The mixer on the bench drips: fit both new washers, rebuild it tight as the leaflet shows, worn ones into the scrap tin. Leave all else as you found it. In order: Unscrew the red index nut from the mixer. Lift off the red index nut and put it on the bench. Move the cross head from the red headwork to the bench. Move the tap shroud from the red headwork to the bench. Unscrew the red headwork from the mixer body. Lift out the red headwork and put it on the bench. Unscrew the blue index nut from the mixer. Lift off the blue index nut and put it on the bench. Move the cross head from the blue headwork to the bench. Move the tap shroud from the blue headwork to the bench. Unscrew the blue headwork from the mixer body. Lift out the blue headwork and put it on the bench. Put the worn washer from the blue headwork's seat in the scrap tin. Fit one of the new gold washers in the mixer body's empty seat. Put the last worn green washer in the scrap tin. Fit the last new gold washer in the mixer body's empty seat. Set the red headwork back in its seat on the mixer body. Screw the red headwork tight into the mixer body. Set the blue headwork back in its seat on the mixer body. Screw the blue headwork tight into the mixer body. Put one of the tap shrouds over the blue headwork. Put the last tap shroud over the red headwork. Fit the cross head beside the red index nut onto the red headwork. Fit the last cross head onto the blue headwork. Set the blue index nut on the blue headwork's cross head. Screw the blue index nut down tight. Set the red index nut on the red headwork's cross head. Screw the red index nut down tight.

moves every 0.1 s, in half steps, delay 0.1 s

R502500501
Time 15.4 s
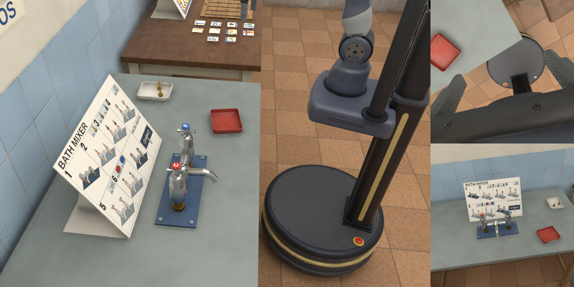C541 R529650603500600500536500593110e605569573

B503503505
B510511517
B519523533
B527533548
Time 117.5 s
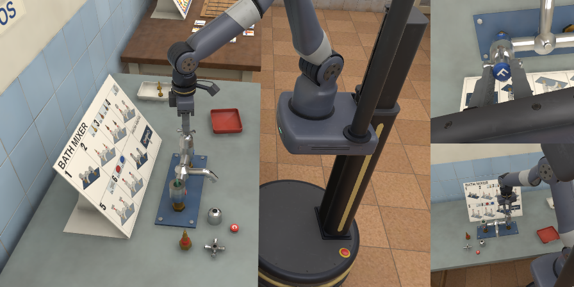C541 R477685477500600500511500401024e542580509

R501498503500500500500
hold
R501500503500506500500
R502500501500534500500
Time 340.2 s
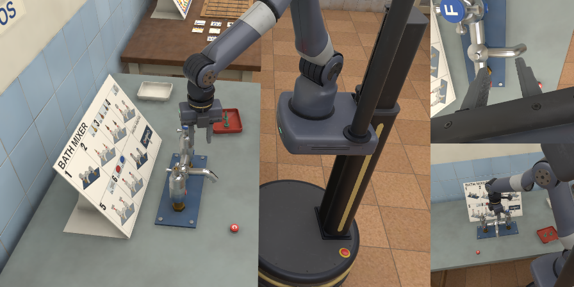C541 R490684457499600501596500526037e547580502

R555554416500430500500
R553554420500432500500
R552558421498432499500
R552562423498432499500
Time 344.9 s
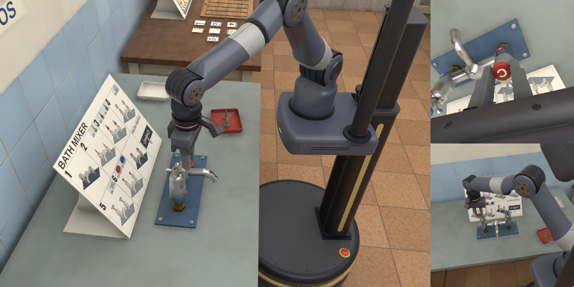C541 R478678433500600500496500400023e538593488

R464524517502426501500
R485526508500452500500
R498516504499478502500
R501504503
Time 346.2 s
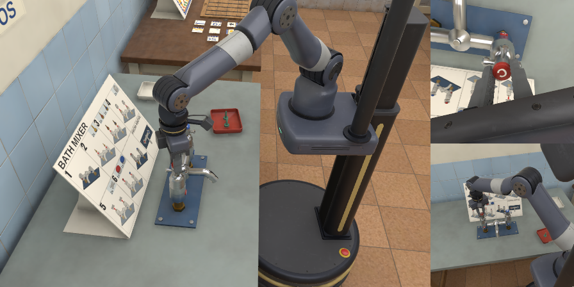C541 R473685435500600500535500406023e534596487

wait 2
R501502503500530500500
R501502503500564500500
R501502503500588500500
R501502503500604500500
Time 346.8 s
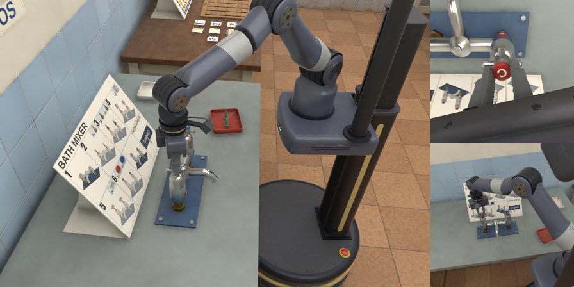C541 R473685435500600500513500401023e534596487

R501502503500614500500
R501502503498616499500
R501502503498616499500
R501502503500616500500
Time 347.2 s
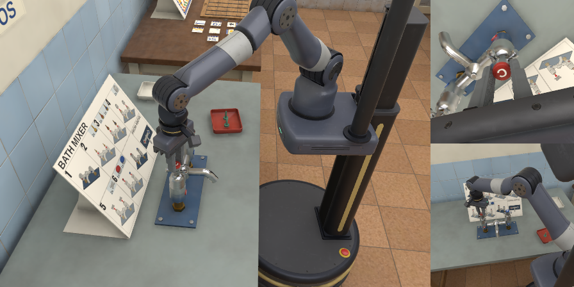C541 R473685435500600500438500422023e534596487

R502502501500618500500
R502502501500616500500
R501502503499616502500
R501502503499616502500
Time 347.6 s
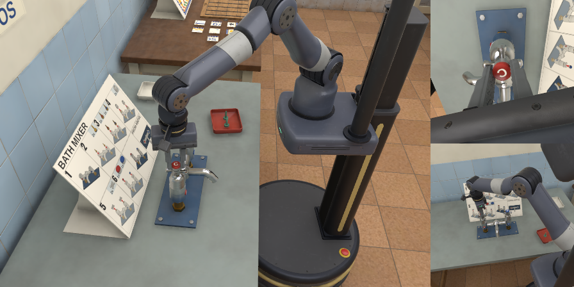C541 R473685435500600500400500506023e534596487

R499502502500616500500
R499502502500614500500
R499502502499616502500
R499502502499616502500
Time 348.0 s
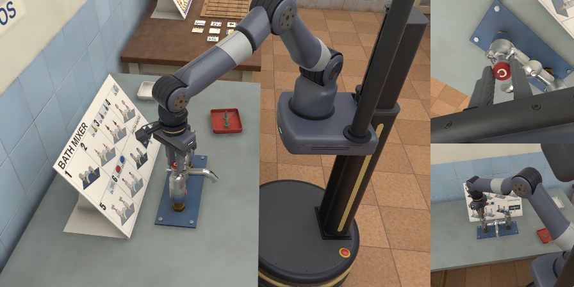C541 R473685435500600500431500573023e534596487

R499502502500616500500
R499502502500616500500
R499502502499616502500
R499502502499618502500
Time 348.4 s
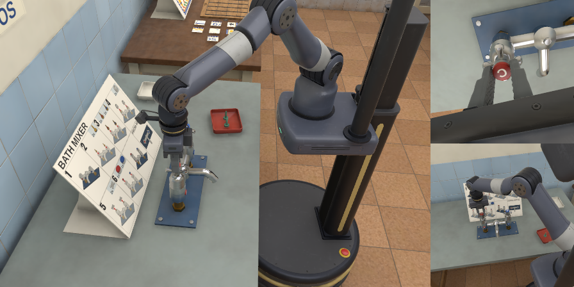C541 R473685435500600500520500598023e534596487

R499502502499616502500
R501502503500616500500
R501502503500614500500
R501502503499614502500
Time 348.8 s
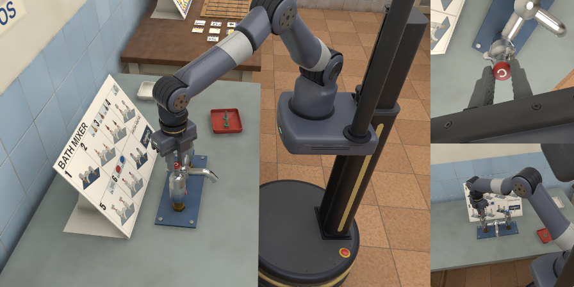C541 R473685435500600500587500550023e534596487

R501502503499598502500
R501502503500578500500
R501502503500546500500
R501502503499516502500
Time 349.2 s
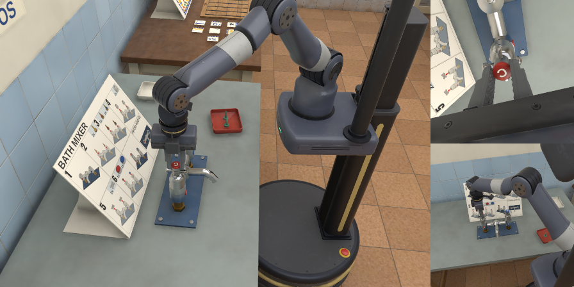C541 R473685435500600500599500487023e534596487

hold
hold
R501502503500502500512
hold
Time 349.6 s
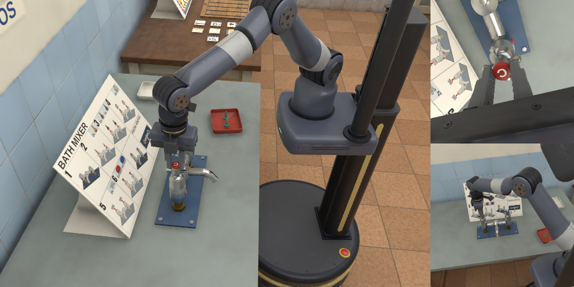C541 R473685435500600500599500484026e534596487

hold
hold
R501498503499494502500
R501498503500464500500
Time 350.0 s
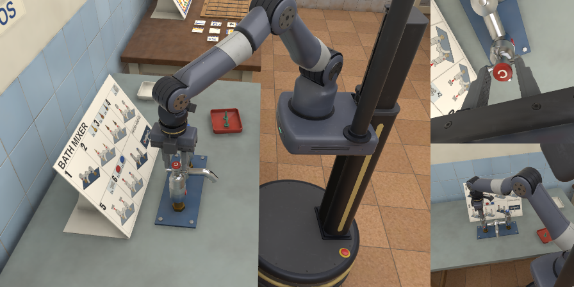C541 R473685435500600500599500485035e534596487

R502498501500430500500
R502498501500404500500
R504498502500392500500
R501498503500384500500
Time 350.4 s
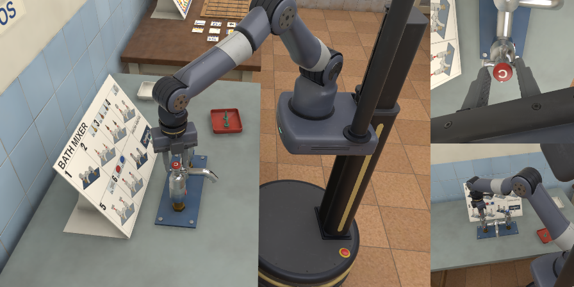C541 R473685435500600500588500548035e534596487

R501498503500382500500
R501498503500384500500
R504498502500384500500
R504498502500382500500
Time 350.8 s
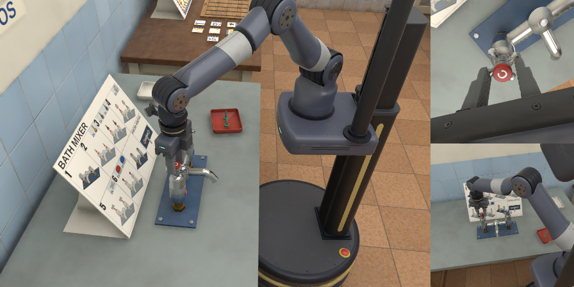C541 R473685435500600500530500595035e534597487

R502498501500384500500
R501498503500384500500
R501498503500382500500
R501498503500384500500
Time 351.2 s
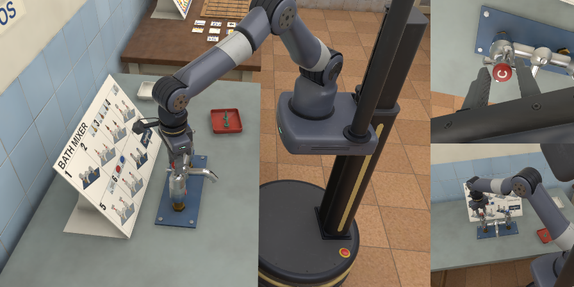C541 R473685435500600500437500578035e534597487

R502498501500384500500
R504498502500382500500
R503496504499382502500
R501496503499384502500
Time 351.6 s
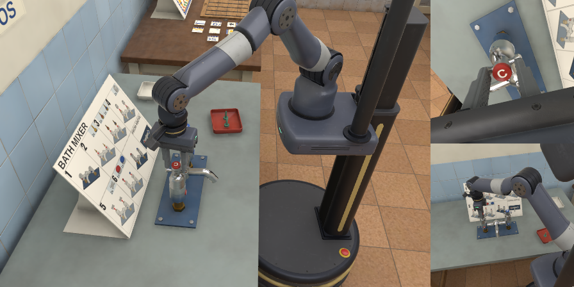C541 R473685435500600500400500502035e534596487

R501498503500382500500
R502498501502384501500
R502498501500384500500
R504498502500384500500
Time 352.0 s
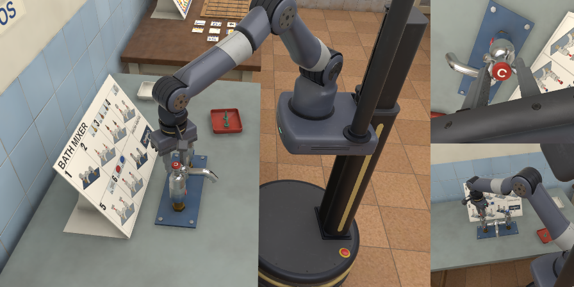C541 R473685435500600500434500425035e534596487

R501498503500384500500
R501498503500390500500
R501498503500398500500
R503498504499420502500
